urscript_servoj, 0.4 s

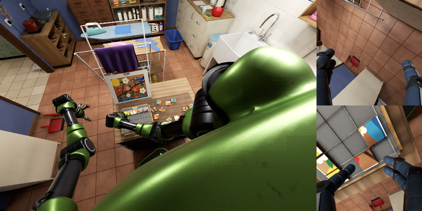R joints -36 17 67 -39 -83 -89, 515 9 93, -2 1 -100, -64 77 2, 55, tips 0 -36 145, 12 35 147, -12 35 147. L joints 0 37 56 0 -104 0, 727 221 214, 48 0 -88, -88 0 -48, 126, tips 0 75 145, 12 -74 147, -12 -74 147. Torso joints 830. Base. Head -37 61. Camera 87 -38 987, 38 -29 -88, -60 -80 0
servoj([-0.6243, 0.2970, 1.1611, -0.6847, -1.4415, -1.5585]) # right
rq_move(145) # right
set_thumb([0.000, -0.036, 0.145]) # right
set_index([0.012, 0.035, 0.147]) # right
set_middle([-0.012, 0.035, 0.147]) # right
servoj([0.0000, 0.6426, 0.9833, 0.0000, -1.8233, -0.0007]) # left
rq_move(0) # left
set_thumb([0.000, 0.075, 0.145]) # left
set_index([0.012, -0.074, 0.147]) # left
set_middle([-0.012, -0.074, 0.147]) # left
set_torso([0.830])
set_base([0.000, 0.000, 0.0000])
set_head([-0.6413, 1.0687])

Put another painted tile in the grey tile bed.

servoj([-0.6234, 0.2248, 1.2454, -0.6851, -1.2412, -1.8030]) # right
set_middle([-0.012, 0.036, 0.147]) # right
servoj([0.0001, 0.6445, 0.9796, 0.0000, -1.8215, -0.0007]) # left
set_base([0.000, 0.000, 0.0002])
set_head([-0.6396, 1.0685])
